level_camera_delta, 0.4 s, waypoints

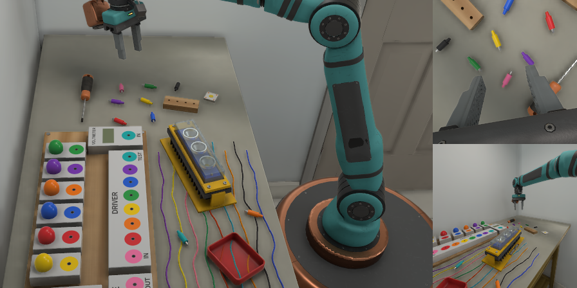R -151 810 1292, 16 98 -12, -60 0 -80, 50. Camera 971, 7 65 75, 99 -10 0

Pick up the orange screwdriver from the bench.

R419503520488555490500
